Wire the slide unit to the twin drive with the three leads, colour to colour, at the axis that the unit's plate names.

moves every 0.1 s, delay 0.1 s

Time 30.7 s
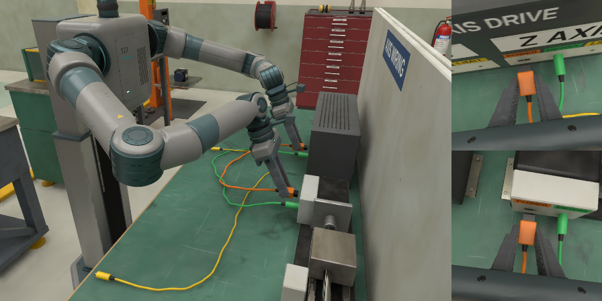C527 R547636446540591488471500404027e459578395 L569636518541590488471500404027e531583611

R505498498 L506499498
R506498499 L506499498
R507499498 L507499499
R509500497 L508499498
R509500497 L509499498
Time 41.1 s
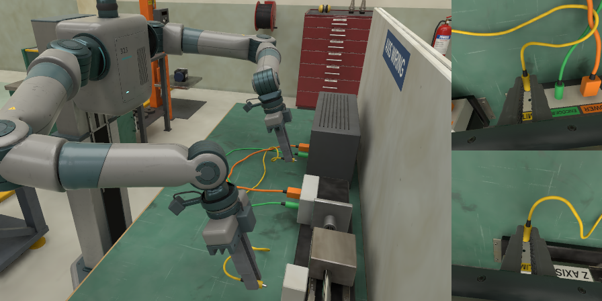C527 R519634365533594490529500596013e410566372 L557634490533594490529500596012e536561582

hold
hold
hold
hold
hold
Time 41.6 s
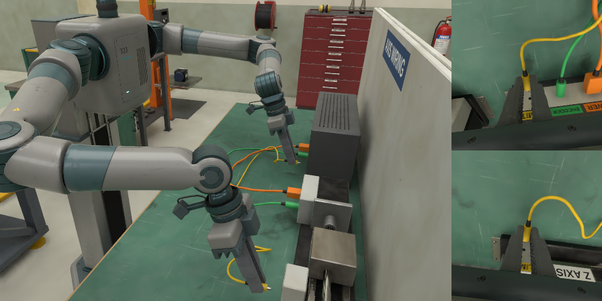C527 R520635364534593490529500596013e412566373 L558635490535593490529500596012e536562581

hold
R500498502
hold
R500498502
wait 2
R503498500 L502499500
R509498498 L508499499
R513498496 L511499498
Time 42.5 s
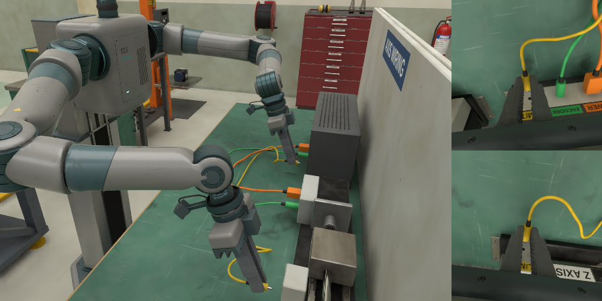C527 R521635364534593490529500596013e412566373 L559635490534593490529500596012e536562581

R514499496 L511499498
R513499497 L509499498
R511498498 L507499498
R510498498 L506499498
R512498497 L507499498
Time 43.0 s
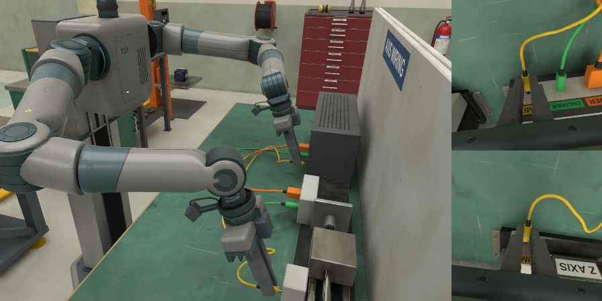C527 R526635363534594490529500596013e418567374 L563635489534593490529500596012e536562580

R514498497 L508500498
R513498497 L509500498
L508500498
L508500498
R510498498
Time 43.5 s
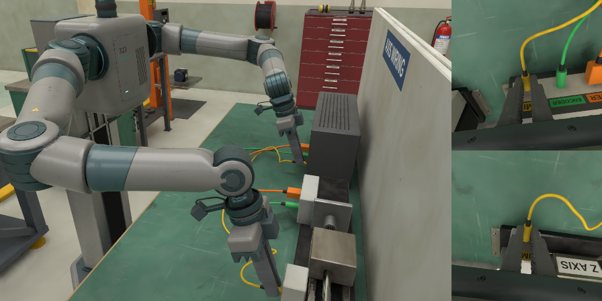C527 R527635362532594491529500596012e422568375 L565635488533594491529499596012e536562578

L508500498
R511499498
L509500498
R512499497
L507500498
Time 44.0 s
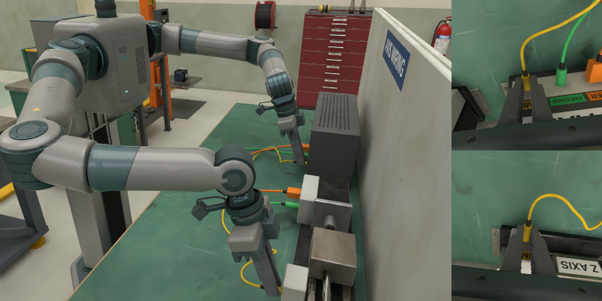C527 R527635362531595491529499596012e422568375 L566635488533594491529499596012e536562578

L508500498
R512499497
hold
hold
R505499499 L504500500
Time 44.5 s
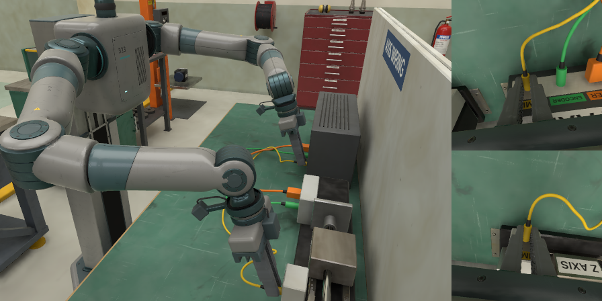C527 R527635362531595491529499596012e423568375 L566635488533594491529499596012e536562577

R499499501 L500500501
R497499502 L498500502
R496498503 L497499502
R496498503
R497498503500500499517 L498499503499500500517
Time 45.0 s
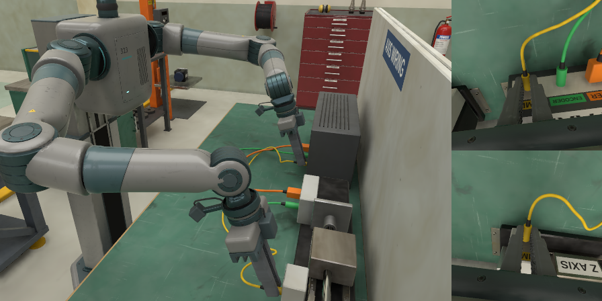C527 R527635362534594490529500596012e419567374 L566635488534593490529500596012e536562579

hold
R498497502500500500500
R499498501 L499499501500500500500
R498497501 L498498501
R492489503 L492490503
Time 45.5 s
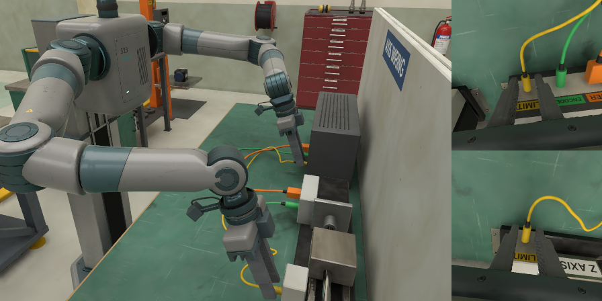C527 R526635362534593490529500596029e418567374 L565635488534593490529500596029e536562580

R483479505 L483479507
R471467507 L472467512
R461460507 L464460518
R453457505 L459458524
R450459502 L458459528
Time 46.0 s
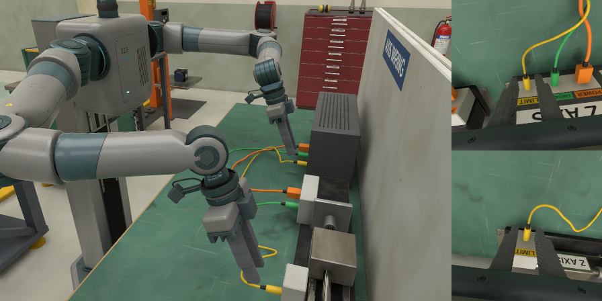C527 R516624364535593489529500596029e409563372 L556624492535593489529500596029e537557583

R451462501 L460463529
R455466500 L464467527
R464473501 L470474522
R474480501 L478480516
R485488501 L487489510
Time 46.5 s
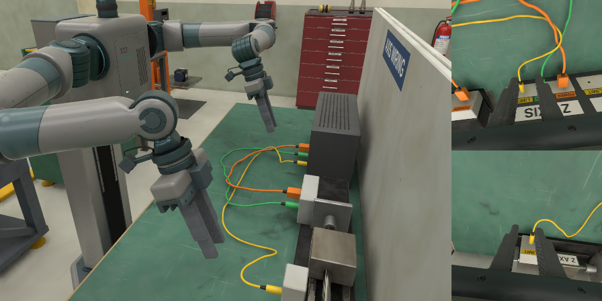C527 R498610364535593489529500596029e391556371 L540610502535593489529500596029e537547592

hold
hold
L499499502
hold
hold
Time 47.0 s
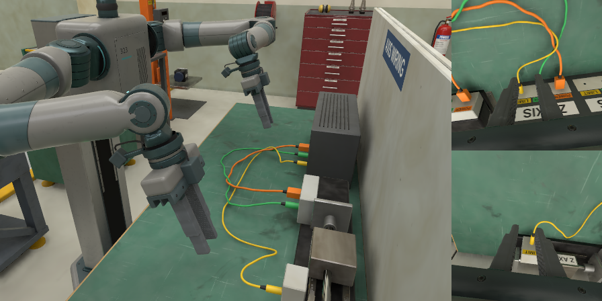C527 R495608364534593490529500596029e387555371 L539608504534593490529500596029e537546593

hold
hold
hold
hold
hold
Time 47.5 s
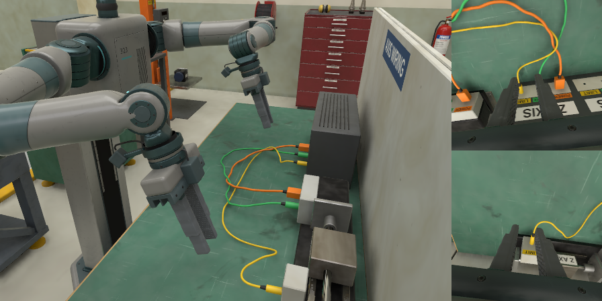C527 R495608364534593490529500596029e387555371 L538608504534593490529500596029e537546593

hold
hold
hold
hold
hold
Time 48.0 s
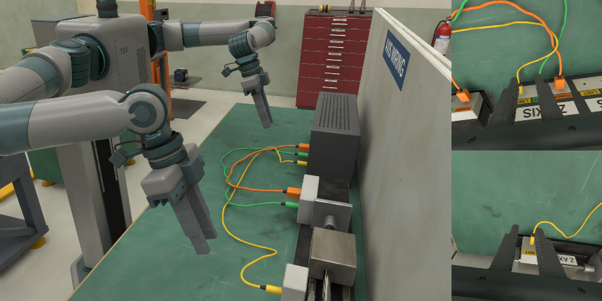C527 R495608364534593490529500596029e387555371 L538608504534593490529500596029e537546593

done
